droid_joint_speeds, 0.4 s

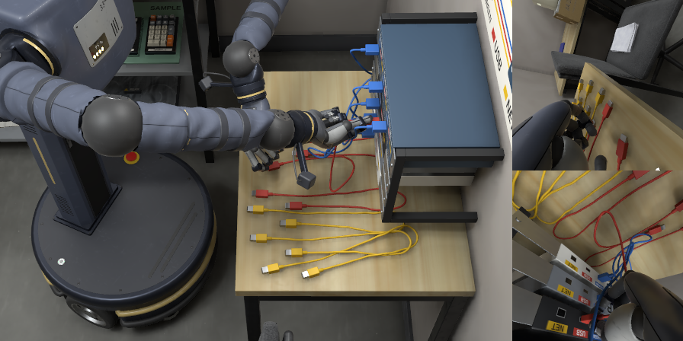R joints 116 14 -136 88 28 5 -66, 661 60 191, 70 72 2, -22 24 -95, 0, tips 11 41 124, 16 57 126, 6 45 62, -10 42 57, -22 42 51. L joints 68 34 -87 119 36 -58 6, 488 3 44, 49 12 -86, -22 98 1, 16, tips 17 -25 106, 17 -69 108, 7 -44 74, -10 -40 66, -21 -40 59. Torso joints 646. Camera 886 -826 1394, -26 49 -84, 90 43 -3

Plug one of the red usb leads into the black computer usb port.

[-0.01, -0.05, -0.02, -0.08, 0.00, 0.05, 0.02, 1.00, 0.000, 0.000, 0.000, 0.000, 0.000, 0.000, 0.000, 0.000, 0.000, 0.000, 0.000, 0.000, 0.000, 0.000, 0.000, 0.00, 0.00, 0.00, -0.01, 0.00, 0.01, 0.00, 0.83, 0.000, 0.000, 0.000, 0.000, 0.000, 0.000, 0.000, 0.000, 0.000, 0.000, 0.000, 0.000, 0.000, 0.000, 0.000, 0.000]
